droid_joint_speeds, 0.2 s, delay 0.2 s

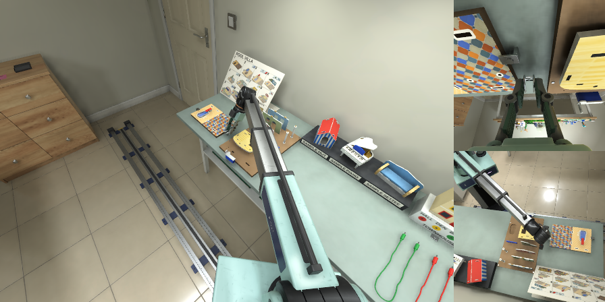R joints -12 86 205 205 -154 100 61, 824 268 29, -33 38 -87, -74 -67 -1, 19. Torso joints 618. Base. Camera 31 180 789, 64 8 -77, 13 -99 0

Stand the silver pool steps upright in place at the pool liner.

[-0.02, 0.01, -0.012, -0.012, 0.12, -0.33, -0.59, 1.00, 0.000, 0.000, 0.000, 0.00]
